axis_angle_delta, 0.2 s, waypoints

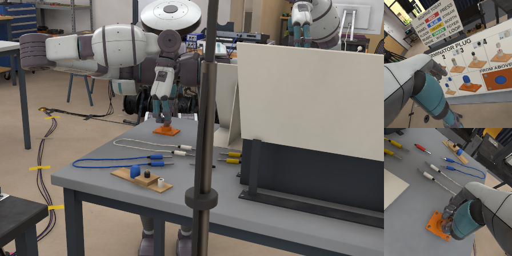R 570 9 59, -21 9 -97, 91 -34 -23, 8, tips 22 44 153, 33 71 155, 8 74 154. L 499 449 288, 1 0 -100, -100 0 -1, 119, tips 22 14 152, 30 -130 154, 6 -130 154. Base. Camera 2045 73 515, -95 2 -32, 1 100 3

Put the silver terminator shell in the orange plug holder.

right position: 0.2 -0.1 -0.2; rotation: -0.57 -0.82 -0.04 0.5; gripper: 0.0; thumb: 0.3 2.5 -0.9; index: -0.3 -1.3 -0.5; middle: 0.0 -1.2 -0.5
left position: 0.1 0.0 0.0
base: 0.0 0.0 0.0
